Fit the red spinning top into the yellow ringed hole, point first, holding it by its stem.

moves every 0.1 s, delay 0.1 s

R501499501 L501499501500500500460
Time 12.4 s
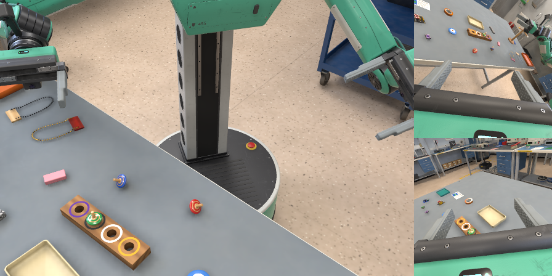C543 R422610390522518404403499478110e360629516 L570613396409535478463455582110e623649483

L497501501502499499460
L490503500504496499460
R500498502 L482505498506493498460
L474507497509492496476
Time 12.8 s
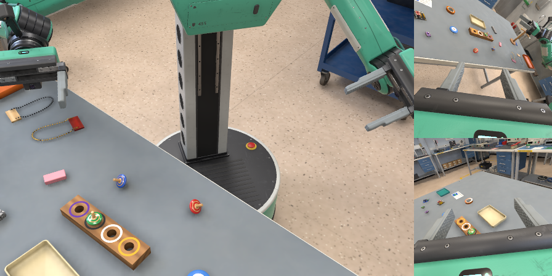C543 R422610390522519404403499478110e360629516 L567614395410537475459452578056e623649483

L469509497511490496500
L466510497512488496500
L464511497512487496500e485503492
L463511497512486497500e482503490
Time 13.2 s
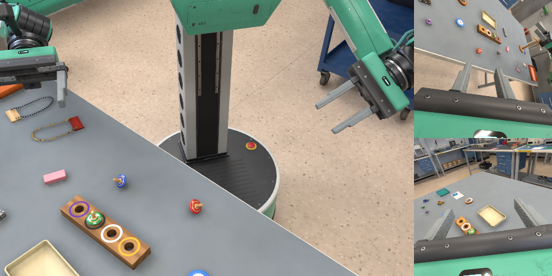C543 R422610390522519404403499478110e360629516 L554618394417547470446444563042e620649480

L462513497512486497500e482502490
L463513497511486497500e480501489
L464513497510485497500e478502489
L465514497510485497500
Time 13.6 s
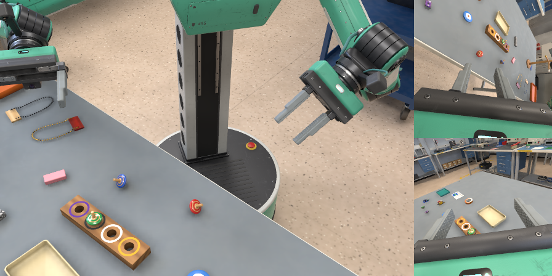C543 R422610390522519404403499478110e360628516 L537624392427557463432438539042e612650476

L465516497510485498500
L466516496509484498500
L468517495509483498500
L470518495508483498500
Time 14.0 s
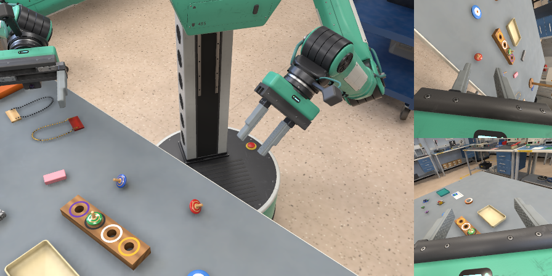C543 R422610390522519404403499478110e360629516 L519632389441567456423437509042e601651471

L472520494508484498500
L474522493507484499500
L478521493506484499500
L482519494505486499500
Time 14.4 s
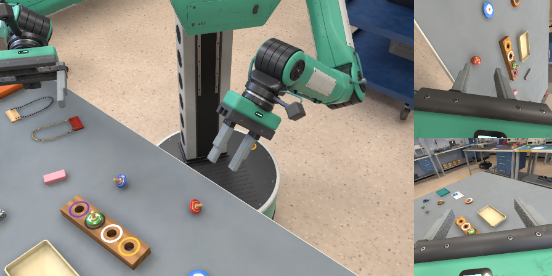C543 R422610390522519404403499478110e360629515 L507642386454574451422440482042e588652468

L488514495504489499500e487497496
L493510497502493500500e497494495
L497505499501496500500e500495496
L500501500
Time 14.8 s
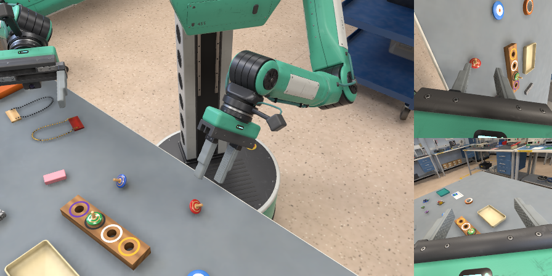C543 R422610390522519404403499478110e360628515 L501649384463577449425442467042e582651467

hold
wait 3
L501498502
hold
hold
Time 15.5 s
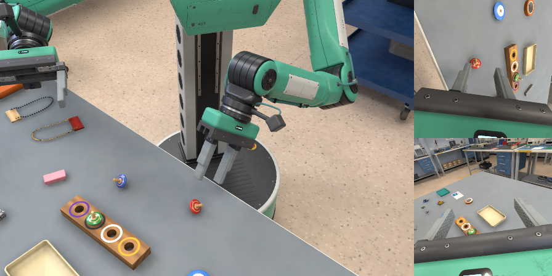C543 R422610390522519404403499478110e360629515 L501648384463578449425442467042e582651466

L501500501500500500495
L500504500
L499509498500500500495
L497517494500501500500
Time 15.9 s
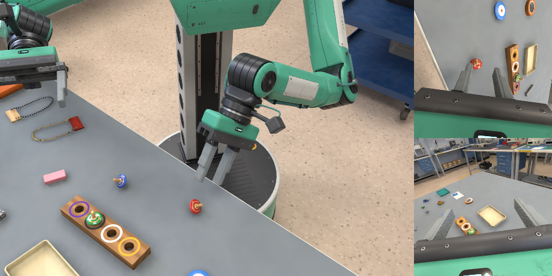C543 R422610390522519404403499478110e360629515 L501650383463578449425443466033e582651467

L496524492500501500495
L496521493
L497514495499500500495
L498509497
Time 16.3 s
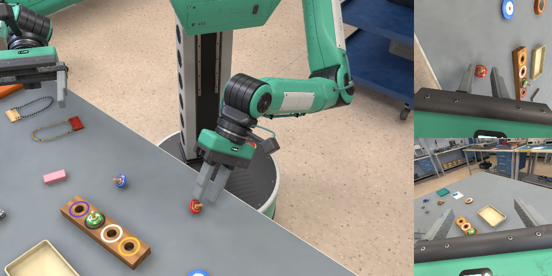C543 R422610390522519404403499478110e360629515 L499659380463578449425443467023e581653468

L498507498500500500495
L498504498
L499502499e504495496
Le508493495
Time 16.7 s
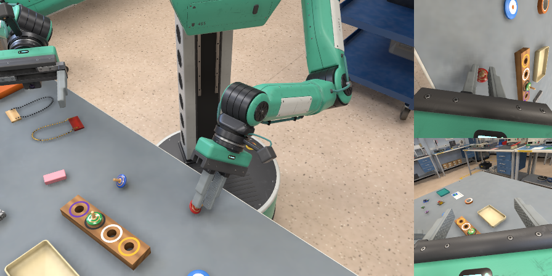C543 R422610390522519404403499478110e360629515 L498662378463578449425443467018e579653468

L501500501e507494496
Le503496498
hold
hold
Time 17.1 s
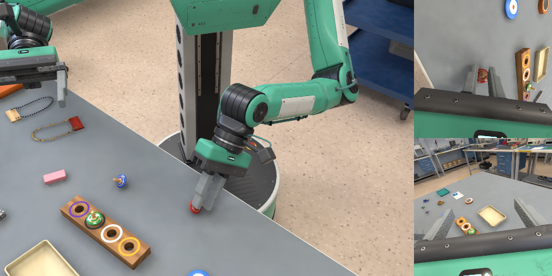C543 R422610390522519404403499477110e360629515 L498663378463578449425443467018e582651466

L501499501500500500495
hold
L501498501500500500496
hold
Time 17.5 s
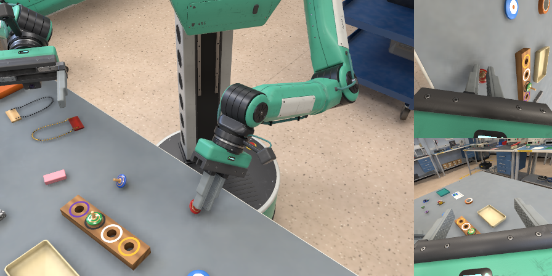C543 R422610390522519404403499478110e360629516 L498663378463578449425443467009e582651467

L500499501499500500497
hold
L501499502500500500497
hold
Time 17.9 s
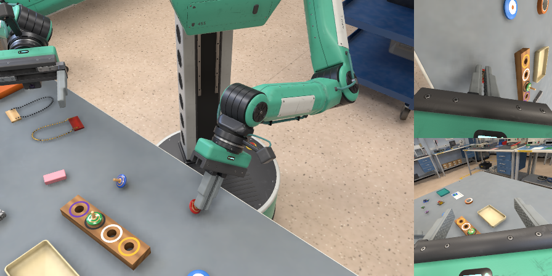C543 R422610390522519404403499478110e360628516 L498663378463577449425443468004e582651467

hold
L501499501500500500505
hold
hold
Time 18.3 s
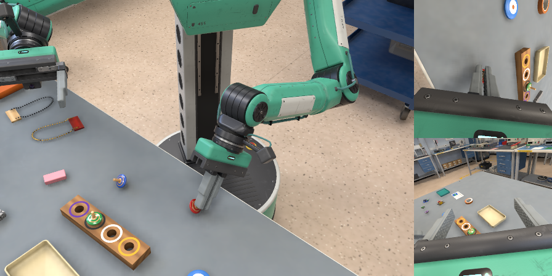C543 R422610390522519404403499478110e360629516 L498663378463578449425443467004e582651467

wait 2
L500494501500501500500
L499488500499502500500
L497482499496504498500
L495479499494508495500
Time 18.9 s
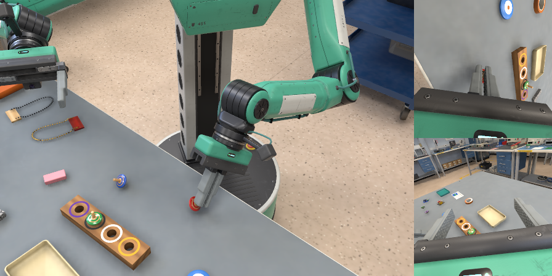C543 R422610390522519404403499478110e360628515 L498660378462577449424443469004e582650466

L493477497492511494500
L492478496490512493500
L491481495490513493500
L490483495490513493500
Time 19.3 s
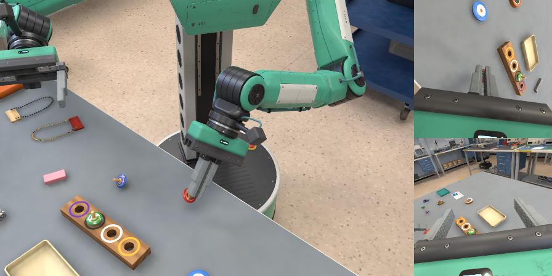C543 R422610390522519404403499478110e360629516 L494650376461574445415448491004e583643461

L489485495490513493500
L488487495490513493500
L487489494490513493500
L487491494490513493500
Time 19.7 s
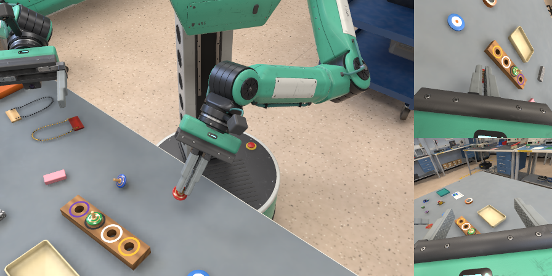C543 R422610390522519404403499478110e360629516 L489645373458570443410459516004e583637458

L488493495490513493500
L489496495490513492500
L489498496490513492500
L489500496490513493500
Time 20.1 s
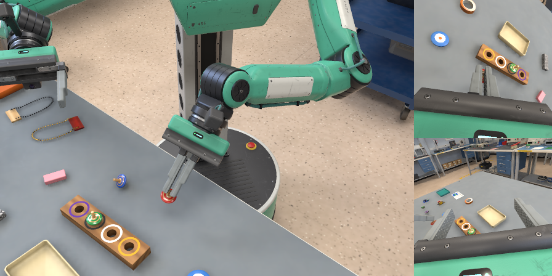C543 R422610390522519404403499478110e360629516 L484643370454567441411471536004e581632455

L490502497490513493500
L491503498490513493500
L493504500491512494500
L495505501492510495500
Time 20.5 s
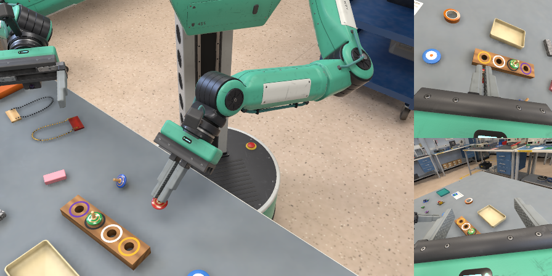C543 R422610390522519404403499478110e360629516 L479644368449563441420490559004e581629453

L497504501494507496500
L498503501496505497500
hold
hold
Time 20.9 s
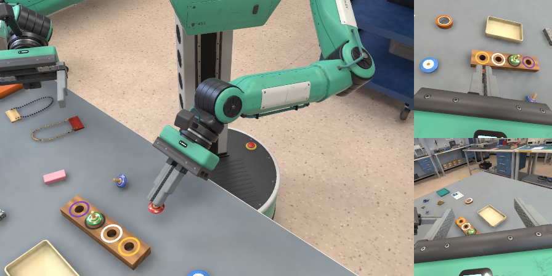C543 R422610390522519404403499478110e360629516 L477646368447561441426499567004e581628453

L501499502
hold
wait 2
L497499497
L491499491
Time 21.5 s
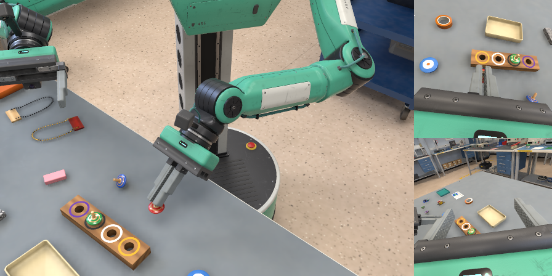C543 R422610390522519404403499478110e360629516 L477647368447561442426500567004e581629453

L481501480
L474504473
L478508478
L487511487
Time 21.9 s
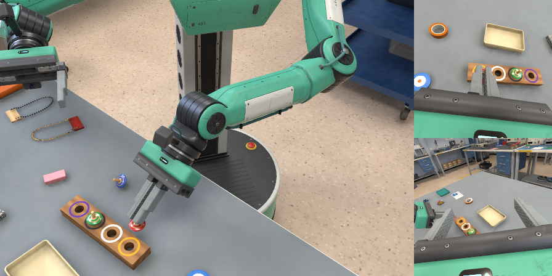C543 R422610390522519404403499478110e360629516 L469648359446561442426499567004e569625451

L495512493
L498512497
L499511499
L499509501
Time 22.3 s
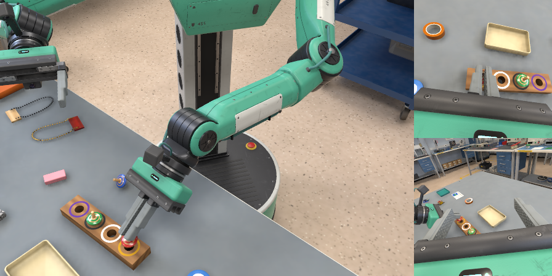C543 R422610390522519404403499478110e360629515 L466654355447561441426500567005e562624452

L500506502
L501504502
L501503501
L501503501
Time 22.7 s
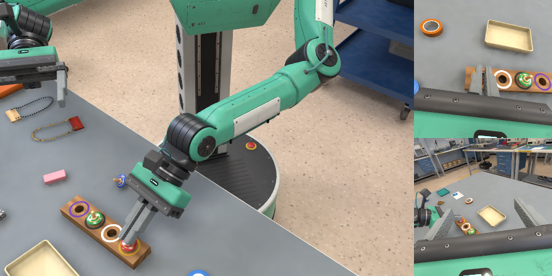C543 R422610390522518404403499478110e360628516 L465657355446560441426500567005e561626452

L501504501501500499500
hold
hold
L501502502499500501500
L501500502497500502500
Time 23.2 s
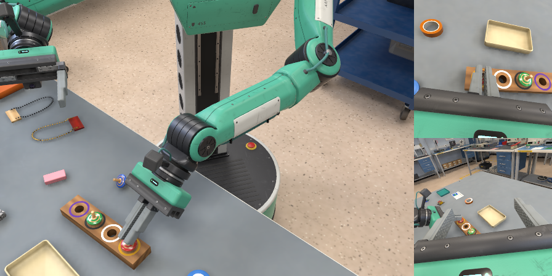C543 R422610390522518404403499478110e360628515 L465657355446560441426500567005e561626452

L501500502497501503500
L501499502497500504500
L501499502497500503500
hold
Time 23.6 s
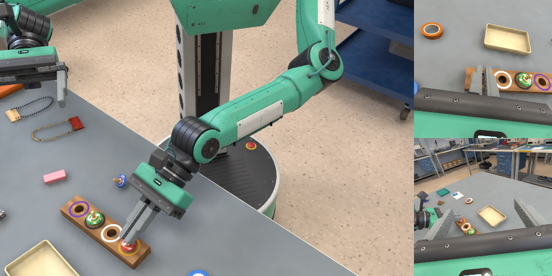C543 R422610390522519404403499478110e360628515 L465657355443554438426500567005e564629453

hold
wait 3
L501499501500500500527
hold
hold
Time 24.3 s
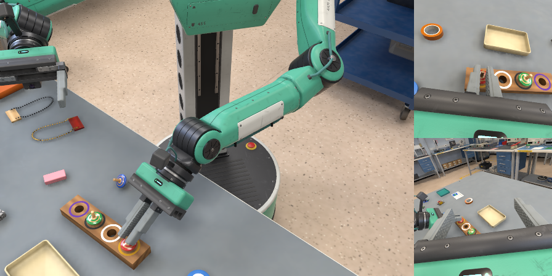C543 R422610390522519404403499478110e360629515 L465657355443554438426500568021e564629454

hold
L500497502
L502494504
L505490506
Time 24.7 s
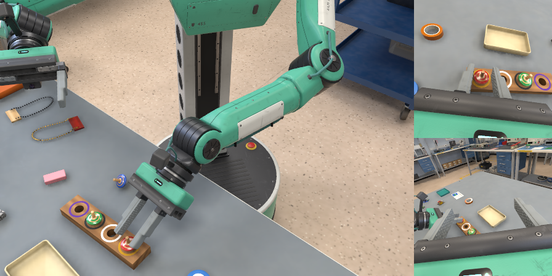C543 R422610390522519404403499478110e360628515 L465657355443554438426500568032e564629454

L509485509
L511479512500500500528
L514472516
L516468518
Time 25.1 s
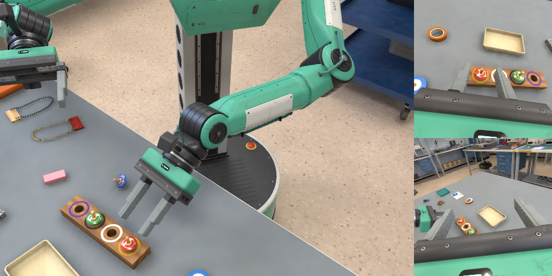C543 R422610390522519404403499477110e360629515 L468651358443554438426500568044e570629453

L515470517
L513475515
L510480512
L507486508
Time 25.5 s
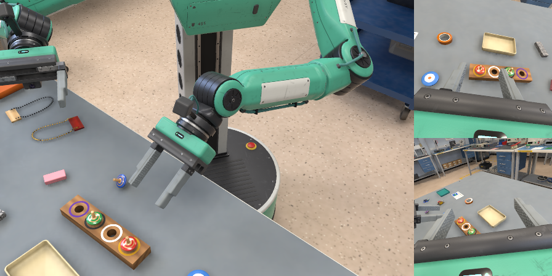C543 R422610390522518404403499478110e360629516 L475637366443554438426500568060e580627453

L503492505
hold
hold
hold
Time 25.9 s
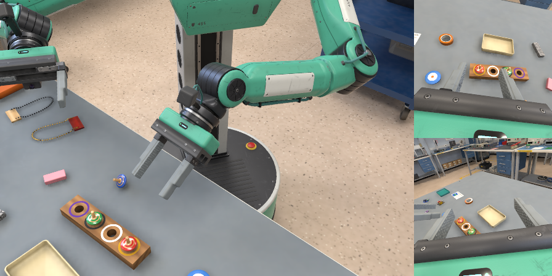C543 R422610390522519404403499478110e360629516 L476634367443554438426500568060e582626453

hold
hold
hold
L501499501
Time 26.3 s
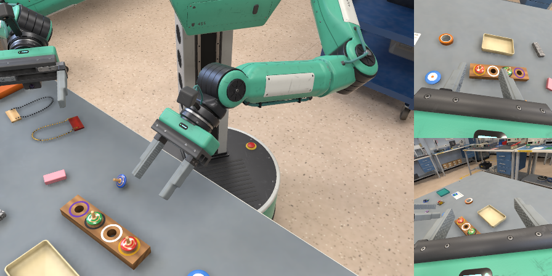C543 R422610390522519404403499478110e360628516 L476635367443554438426500568060e582626453

hold
hold
hold
hold
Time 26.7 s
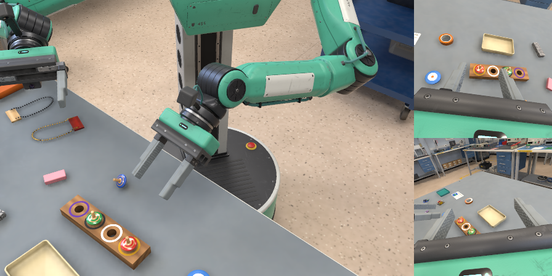C543 R422610390522519404403499478110e360628516 L476635367443554438426500568060e582627453

done
